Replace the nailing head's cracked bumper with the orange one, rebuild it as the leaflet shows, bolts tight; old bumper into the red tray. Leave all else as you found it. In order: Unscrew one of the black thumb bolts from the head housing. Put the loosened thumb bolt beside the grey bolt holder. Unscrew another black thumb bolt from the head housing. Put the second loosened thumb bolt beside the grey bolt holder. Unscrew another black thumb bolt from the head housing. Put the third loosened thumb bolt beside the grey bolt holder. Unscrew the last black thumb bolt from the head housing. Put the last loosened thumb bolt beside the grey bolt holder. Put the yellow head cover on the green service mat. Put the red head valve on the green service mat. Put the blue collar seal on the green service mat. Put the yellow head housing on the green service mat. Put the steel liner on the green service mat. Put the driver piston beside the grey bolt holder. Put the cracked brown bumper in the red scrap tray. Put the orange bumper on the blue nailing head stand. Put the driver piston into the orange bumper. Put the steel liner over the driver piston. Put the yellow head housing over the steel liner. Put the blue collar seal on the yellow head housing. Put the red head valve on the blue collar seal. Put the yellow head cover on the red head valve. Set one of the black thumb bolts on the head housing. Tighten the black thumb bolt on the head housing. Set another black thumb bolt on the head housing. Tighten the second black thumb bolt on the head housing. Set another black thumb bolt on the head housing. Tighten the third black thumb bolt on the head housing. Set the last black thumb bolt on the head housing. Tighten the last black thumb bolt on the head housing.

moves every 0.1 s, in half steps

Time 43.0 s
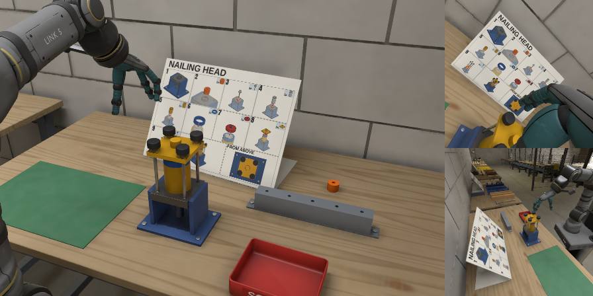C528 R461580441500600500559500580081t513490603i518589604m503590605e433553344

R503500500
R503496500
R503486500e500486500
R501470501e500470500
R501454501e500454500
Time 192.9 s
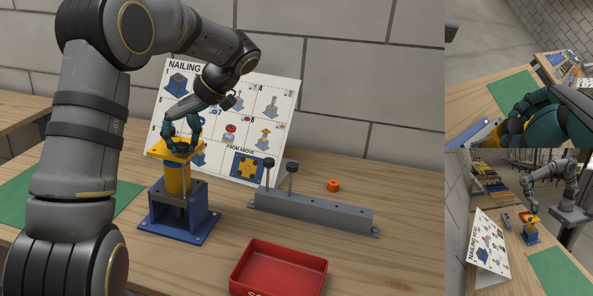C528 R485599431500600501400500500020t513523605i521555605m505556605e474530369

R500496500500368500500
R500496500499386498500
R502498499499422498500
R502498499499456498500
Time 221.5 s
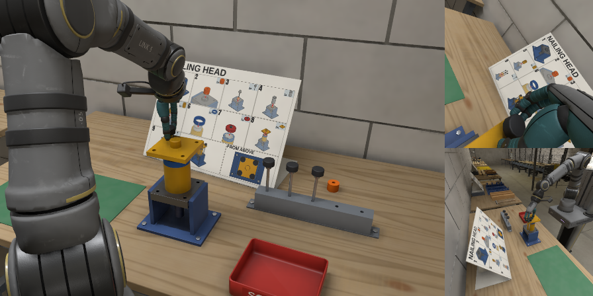C528 R476600452500600498510502600031t514517605i521561605m506561605e460522356

R500498504502614499500e376532509
R503494505502624499500
R501490506502634496500
R500490504501644494500
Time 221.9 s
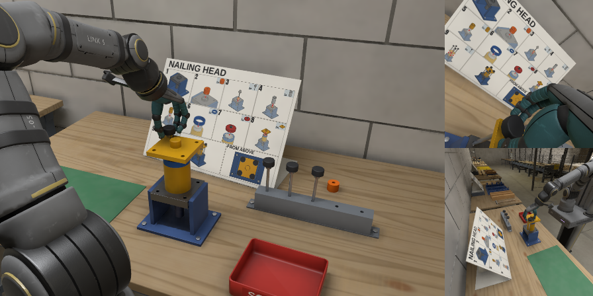C528 R476600452498600499574502567031t513517605i520561605m506561605e438530360

R499492503501648494500
R499498503500648496500t499500500
R500500500499648498500
R502504499499632498500
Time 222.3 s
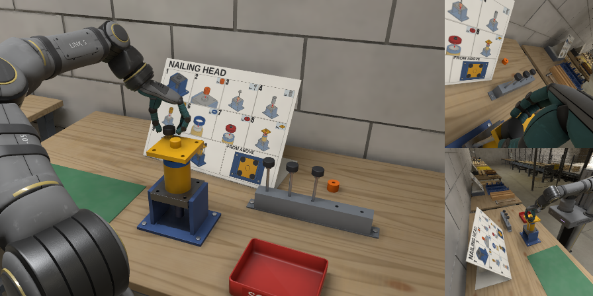C528 R476599453499600501599501487031t513517605i520561605m506561605e429550374

R501504497497612499500
R501502497497574499500
R501502497497540499500
hold
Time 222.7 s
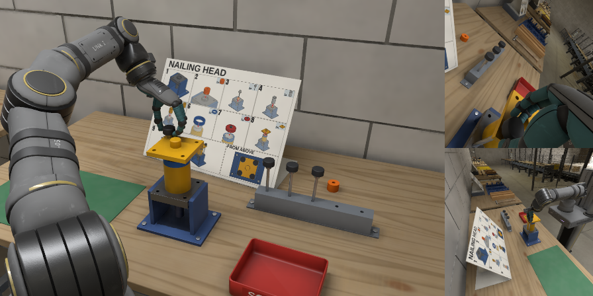C528 R476599452500600501586500448031t513517605i520561605m506561605e440559386

hold
R502500496498500501500
hold
R502498499
hold
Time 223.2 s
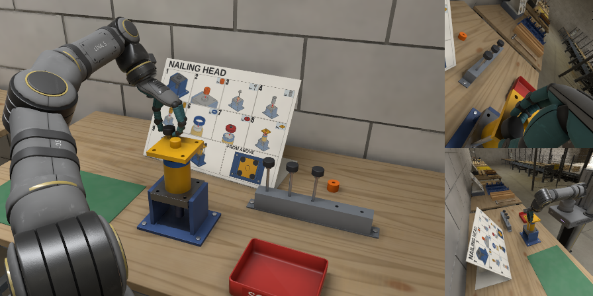C528 R476599452500600500585500447031t513517605i520561605m506561605e441560386

hold
Rt500503500i500499500m500499500
R503500501500498500500t500506500i500495500m500495500
R503500501500492500500
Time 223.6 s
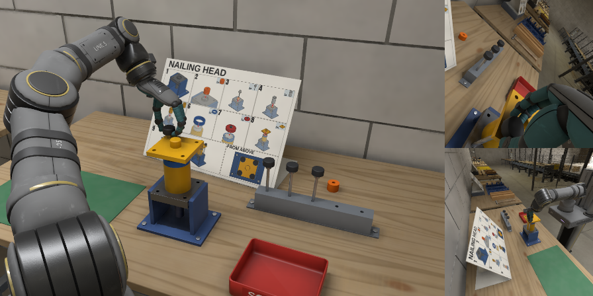C528 R476599452500600500585500448025t513521605i520558605m506558605e441560387

R502500499500484500500t500506500i500495500m500495500
R502498499500462500500t500501500i500499500m499500500
R502498499500438500500t501507498i500497499m500497499e439468448
R502498499500406500500t501513496i499495498m500495498
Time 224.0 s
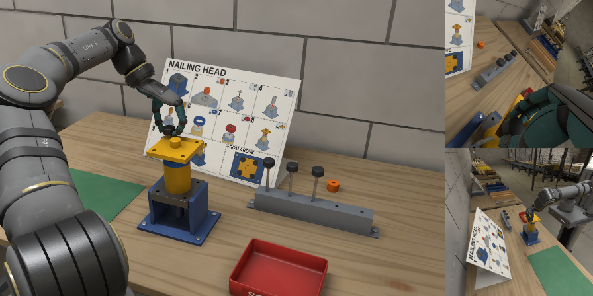C528 R476599452500600500596500470022t513522605i520556605m505557605e435557382

R502498499500382500500t501518494i499492498m500492497
R503498498500366500500t500516495i499493498
R503498498502362499500t500516495i499492498m500492497
R503498498502362499500i499493498
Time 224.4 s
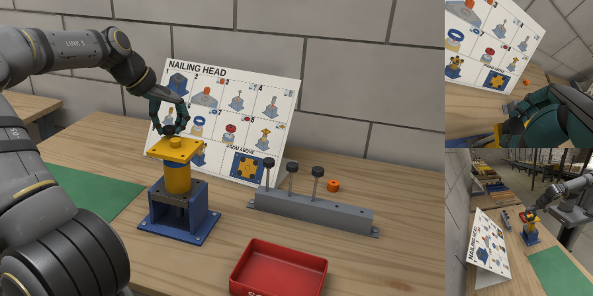C528 R476599452500600500589501546021t514523605i520555605m506556605e429542366

R503500498500362500500
R503502498501366502500
R503502498501372502500
R503498498501380502500
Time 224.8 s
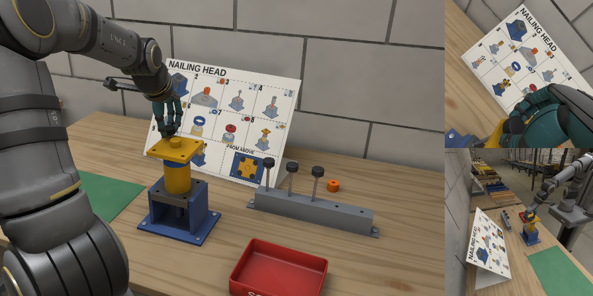C528 R476600452500600499530501596021t514523604i520556605m506557605e449525357

R504498500500382500500
R503496501501380502500t498516495
R504498502502374503500e559520546
R504498502503366505500
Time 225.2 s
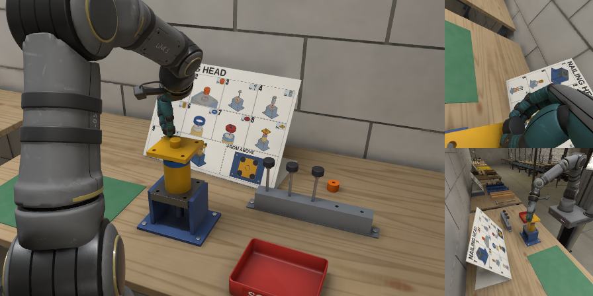C528 R476599452502600499459502591021t513523604i520556605m506557605e465523359

R502498503502362503500
R502498503500360504500
R502498503499360503500
R504498502499368503500
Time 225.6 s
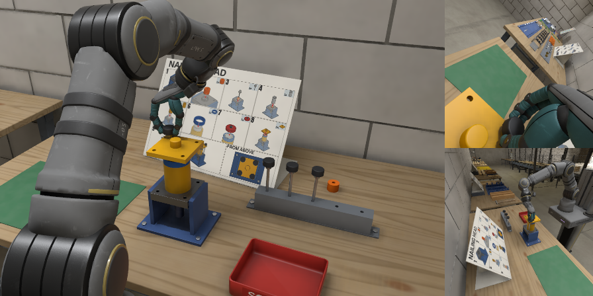C528 R476599452501600500405501531021t514522604i520555605m506556605e474533373

R504498502499384503500
R503498501499412503500
R503498501499448503500
hold
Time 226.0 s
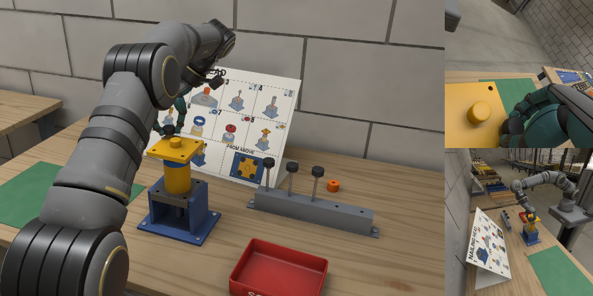C528 R476599452500600501401500483021t514523604i520556605m506556605e478548384

R500498500498494501500
hold
Rt497517495
R500500500500500500500
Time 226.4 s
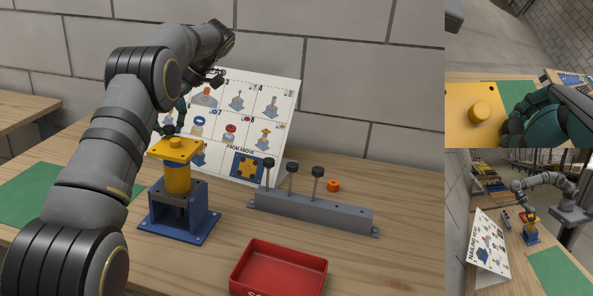C528 R476599452500600500402500482021t513523604i520556605m506556605e479549385

hold
hold
hold
R501498502498514501500t498512497i500495499m499495499
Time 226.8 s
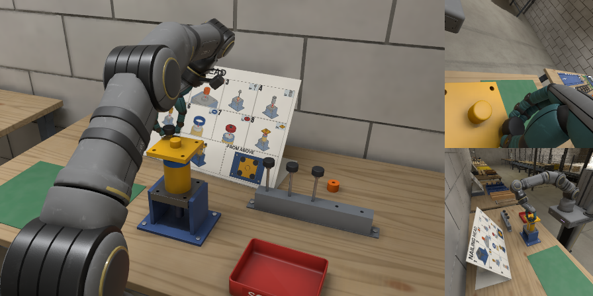C528 R476599452501600501402501482021t513522604i520556605m506556605e478548385

R501498502498534501500t499503500i500499500m500499500
R501498502498574501500t500499500i500501500m500501500
R499498503498610501500t500499500i499502500m500501500
R501498502500636500500t500499500i499502500m500502500
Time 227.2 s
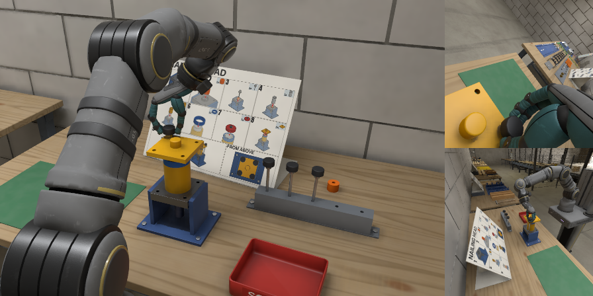C528 R476599453501600500404501527025t512520605i520557605m506557605e477539378

R502498499500644500500t501498500i500502500m500503500
R502496496501648502500i500502500
R502498496501646502500
R503498498501636502500
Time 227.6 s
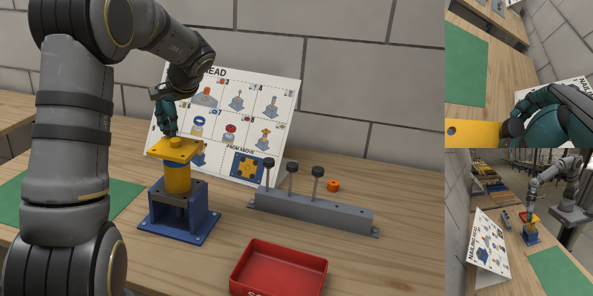C528 R476600452500600499458501591029t513518605i520559605m506560605e469525362

R502498499502624499500t500499500i500501500e440476453
R501498502502614499500m500501500
R499498503502610499500i500501500
R502498503502608499500
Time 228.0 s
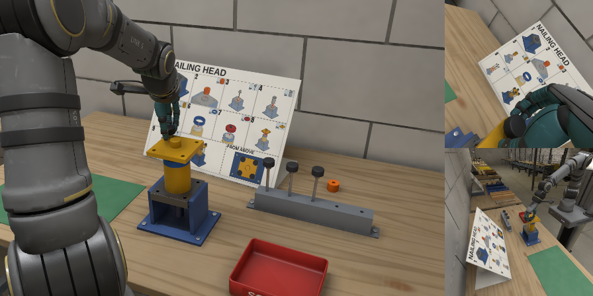C528 R476600452499600499525501597031t513517605i520560605m506561605e458522356

R502496503501618497500
R502492503501630497500e353580540
R502490503502642496500e365606559
R500490504502648496500
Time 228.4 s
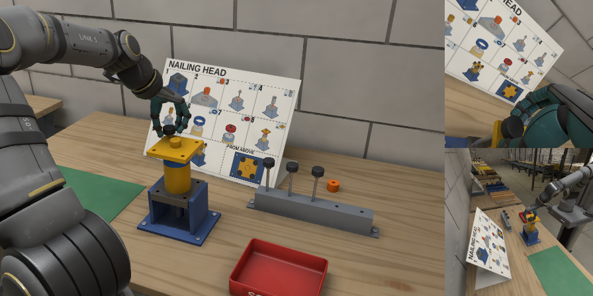C528 R476599452498600500585502552031t513517605i520561605m506561605e436533361

R499494503500648496500
R501500502498648497500
R500502500498636497500
R501504497497618499500
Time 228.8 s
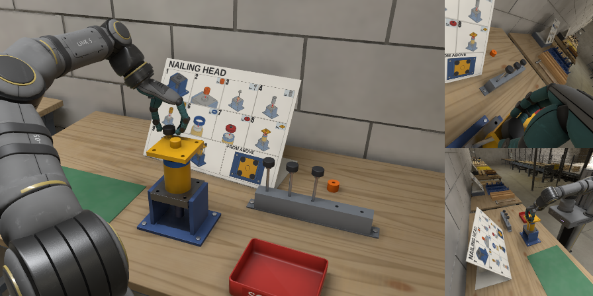C528 R476599453500600501596500471031t513517605i520561605m506561605e433552378

R501502497497582499500
R502502496497546499500
hold
R501500497
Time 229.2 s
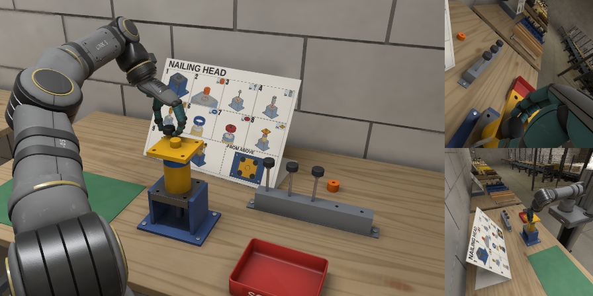C528 R476599452501600500584499446031t513517605i520561605m506561605e442559387

hold
Rt500502499
Rt500506499i500496500m500495500
R502500499501498502500t500506500
R502500499501494502500t500504500i500496500m500495500
R502498499500488500500t500498500i500496500
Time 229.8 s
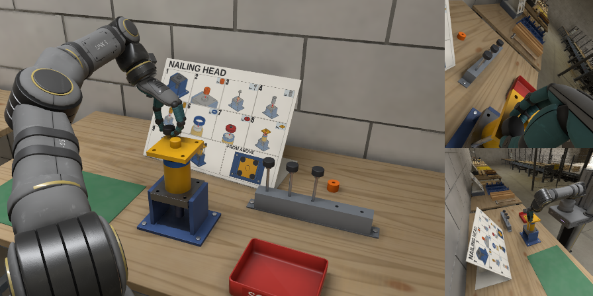C528 R476599452500600500585500447024t513521605i520558605m506557605e442559386

R502498499500472500500t500503499i500499500
R503500501500448500500t500510497i500496499m499496498
R500498500501418502500t501517495i499495498m499494497
R502498499500390500500i499494498m500493497e438428412
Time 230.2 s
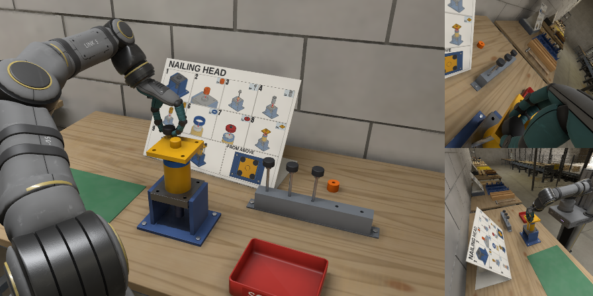C528 R476599452500600500596500471021t513522604i520556605m505556605e435553380

R502498499500372500500t501515496i499494498
R503498498502364499500
R504498500502362499500
R504500500500360500500t500515496
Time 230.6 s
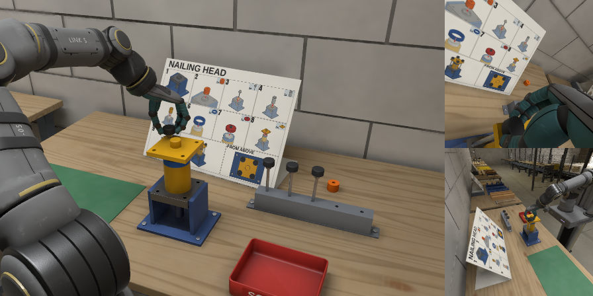C528 R476599452499600500588501547021t514522604i520556605m506556605e432537364

R503500501500364500500
R503500501501372502500
R503500501503380501500
R503498501503386501500
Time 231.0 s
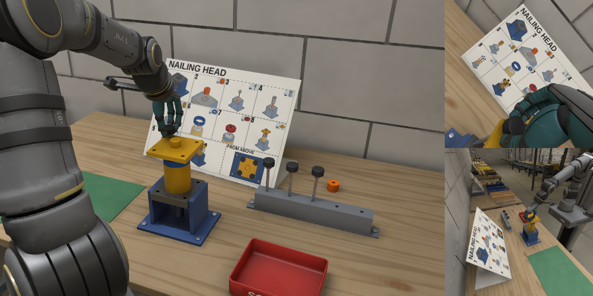C528 R476600452500600499530501596021t514523604i520556605m506556604e454523356

R503498501503388501500
R503496501501382502500
R502498503502372503500
R502498503500364504500e551542574
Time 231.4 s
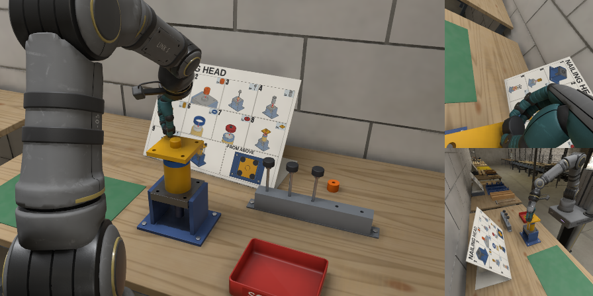C528 R476599452502600499461502592021t513523604i520556605m506557605e468524359

R502498503500360504500
R502498503500360504500
R501498502500360504500
R501498502499374503500
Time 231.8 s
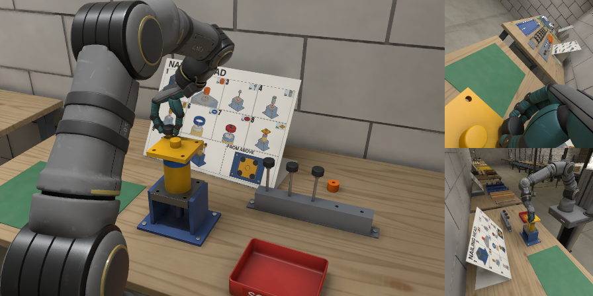C528 R476599452501600500406501533021t514522604i520556605m506556605e476535374

R503498501499392503500
R502498499499428503500
R502498499498462501500
R502498499498486501500t498515495
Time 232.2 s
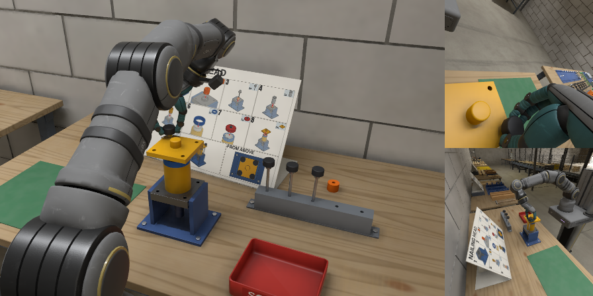C528 R476599452501600501401501484021t514522604i520556605m506556605e479548384

hold
hold
R500498500498514501500t498514496m500494498
R500498500498534501500t499506499i500497500m500497500
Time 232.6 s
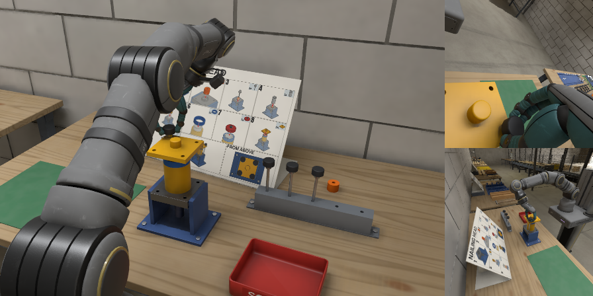C528 R476599452500600500401500483021t513523604i520556605m506556605e480548385

R500498500500572500500t501500500i500501500m500501500e483430450
R501498502500610500500t501499500
R500498500500636500500t501499500i500502500m500502500
R501498497500646500500t501499500i500503500m500503500
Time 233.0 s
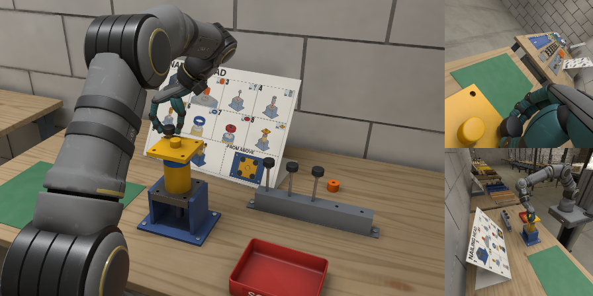C528 R476599453500600499407501537025t513520604i520557605m506557605e476535374

R502498496500646500500t501499500
R502498496502644499500i500501500
R503498498502634499500
R502498499502622499500t500499500
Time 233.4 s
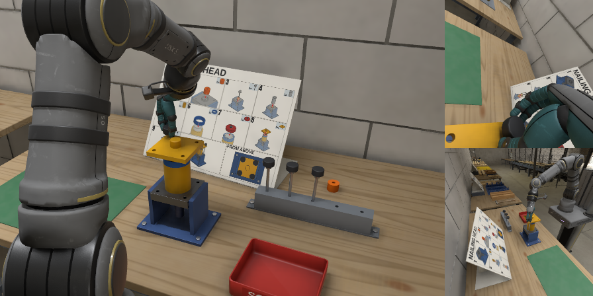C528 R476599452500600499467501595028t514519604i520559605m506560605e467523359

R501498502502614499500i500501500m500501500e431490472
R499500503502610499500t499499500
R499498503502610499500
R502496503501618497500
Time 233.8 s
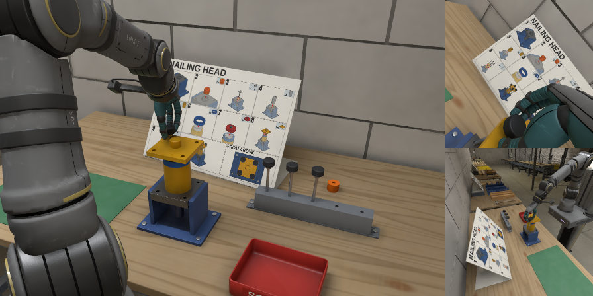C528 R476600452498600499533502594030t513518604i520560605m506561605e455523356

R503492505502630496500e357572540
R502492503501640494500
R499492503501646494500
R498496501500648496500i500501500
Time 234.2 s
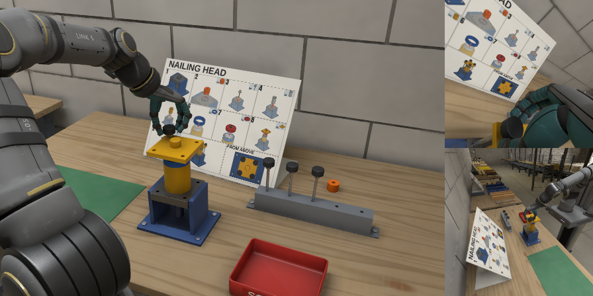C528 R476599452498600500591501542030t513518604i520560605m506561605e433537364

R501500502498648497500
R500502500499636498500
R502504499497616499500
R501502497497580499500
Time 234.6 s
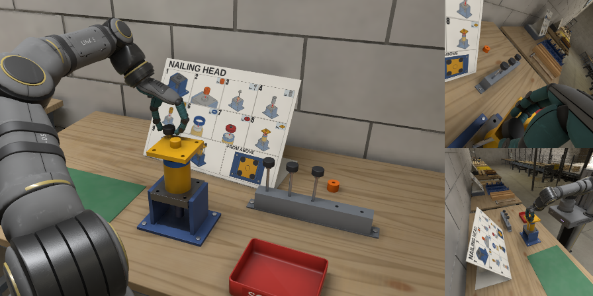C528 R476599453500600501593501463030t513518604i520561605m506561605e437554382

R502502496496544500500
hold
hold
hold
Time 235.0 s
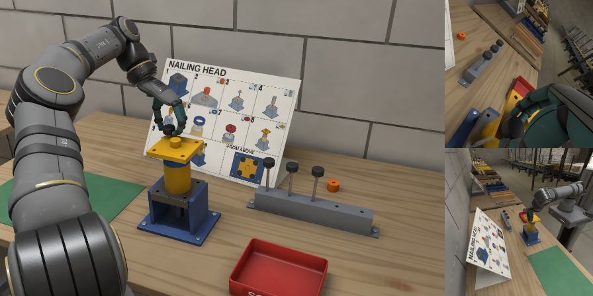C528 R476599452500600500584500446030t513518604i520561605m506561605e443558387

R502500499500500500500
Rt500505500i500496500m500496500
R502498499500498500500
R502498499500492500500i500496500m500496500
R502498499500484500500t500499500i500496500m500495500
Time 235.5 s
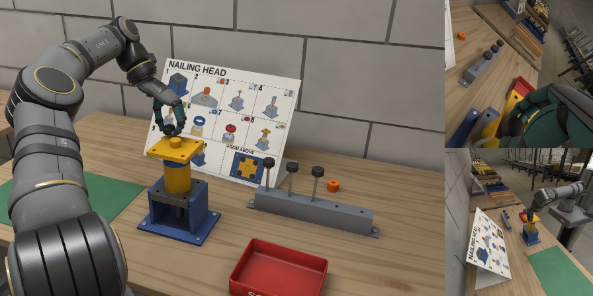C528 R476599452500600500585500447024t513521605i520558605m506558605e442558386

R502498499500462500500i500496500m500501500
R502498499500438500500t500501500i500501500m500499500
R500498500500406500500t500508499i499499500m500497499
R502498499500382500500t501514497i499496499m499494498e447418404
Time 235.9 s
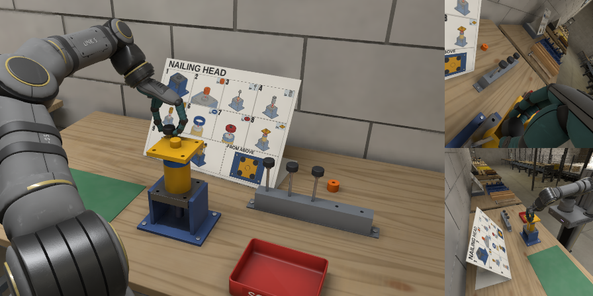C528 R476599452500600500597500476024t513521605i520557605m506557605e435551379

R502498499500366500500t501517495i499493498m499492497
R503500498502360499500
R503500498502360499500t500516495i499493498m500491497
R503502498501360502500
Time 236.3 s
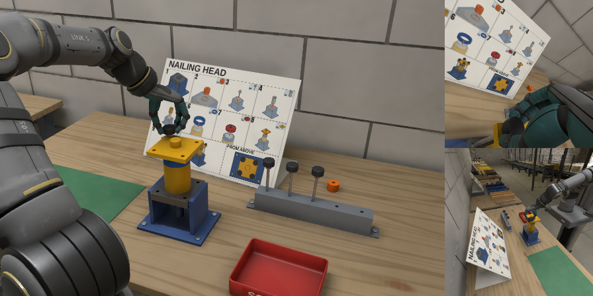C528 R476599452500600500584500554020t514523604i520555605m505556605e435534362

R503502498500368500500t499516495
R502500499501378502500
R502500499502386499500
R504498500503390501500
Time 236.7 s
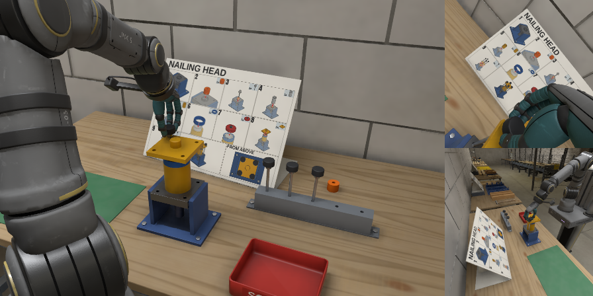C528 R476599452500600499525501597020t514523604i520556605m505556605e457522356

R504498500503390501500
R503498501501382502500
R504498502501370502500t498515495e552530557
R504498502502362503500
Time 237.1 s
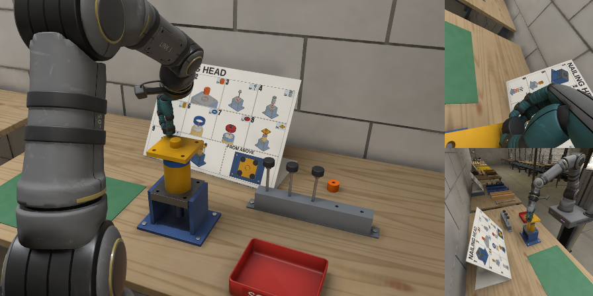C528 R476599452501600499458502591020t514523604i520556605m505556605e469524360

R502498503502360503500
R504498502500360504500
R504498502499362503500
R504498502499376503500
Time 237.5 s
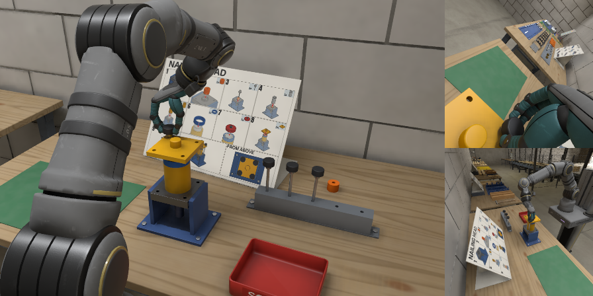C528 R476599452501600500405501530021t514522604i520555605m505555605e477536375

R503498501501398502500
R503500501501434502500t497517495m500493497
hold
hold
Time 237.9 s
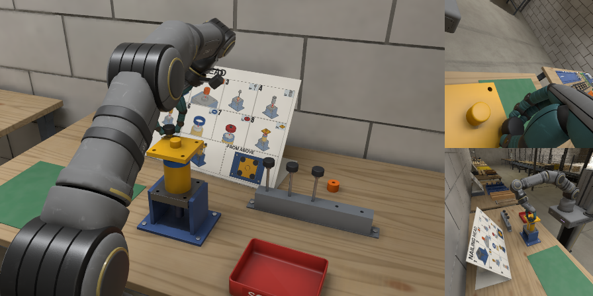C528 R476599452500600500401500484020t514523604i520555605m505556605e480548384

hold
R501498502500498500500
hold
hold
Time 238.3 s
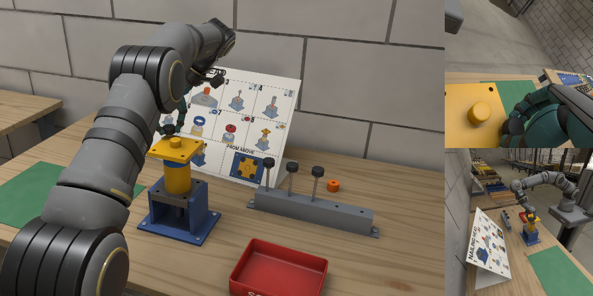C528 R476599452500600500402500482020t513523604i520555605m505556605e480549385

R500500500
hold
hold
hold
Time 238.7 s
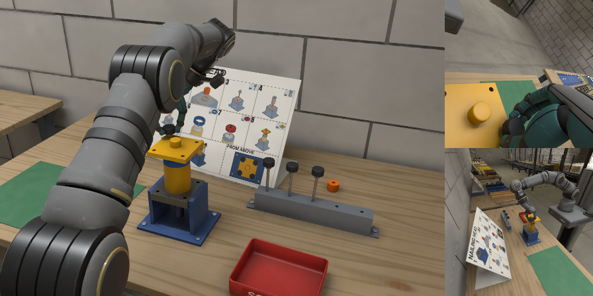C528 R476599452500600500402500482021t513523604i520555605m505556605e480548385

R501498502500514500500t498514496
R501498502500532500500t499506499i500498500m500497499
R499498503500572500500t500499500i500501500m500501500
R500498504500610500500m500501500
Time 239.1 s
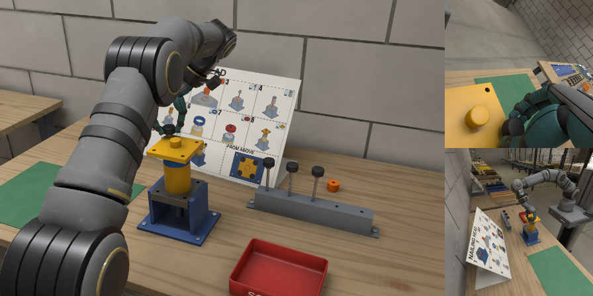C528 R476599452500600500400500499022t512521604i520556605m505557605e479543381

R501498502500636500500t501499500i500502500m500502500
R502498499500646500500t501499500i500502500m500503500
R502498496500648500500t501498500i500503500m500503500
R502498496500646500500i500502500
